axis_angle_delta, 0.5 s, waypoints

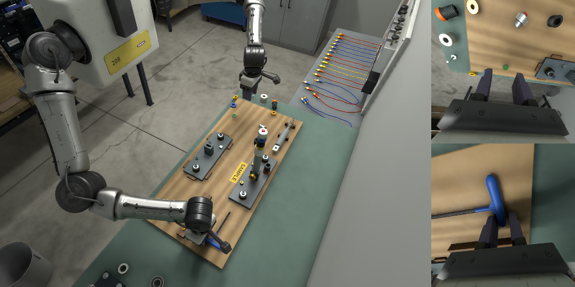R 554 -303 25, 0 0 -100, -1 -100 0, 24. L 433 270 162, 0 0 -100, -1 -100 0, 40. Base. Camera 754 -534 865, -33 54 -77, 86 51 -1

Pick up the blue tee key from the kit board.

right position: 0.0 0.0 0.0; gripper: 0.0
left position: 0.0 0.0 0.0
base: 0.0 0.0 0.0
